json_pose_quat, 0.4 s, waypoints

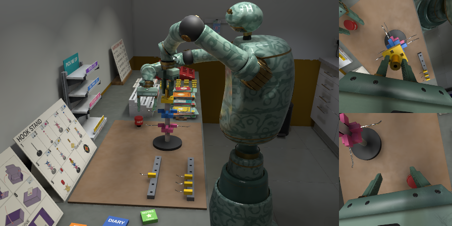R 540 -123 933, 0 43 -90, 100 1 0, 77. L 416 37 1089, 0 0 -100, -76 65 0, 33. Base. Camera 327 1412 1549, 5 -92 -38, -100 -6 0
{"right": {"position": [0.540, -0.123, 0.933], "rotation": [0.155, -0.686, -0.694, -0.155], "gripper": 0.077}, "left": {"position": [0.416, 0.037, 1.089], "rotation": [0.001, -0.417, 0.909, -0.001], "gripper": 0.033}, "base": [0.000, 0.000, 0.000]}

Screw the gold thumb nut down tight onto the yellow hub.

{"right": {"position": [0.540, -0.124, 0.933], "rotation": [0.153, -0.690, -0.691, -0.152]}, "left": {"position": [0.416, 0.037, 1.088], "rotation": [0.001, -0.415, 0.910, -0.001], "gripper": 0.016}, "base": [0.000, 0.000, -0.001]}
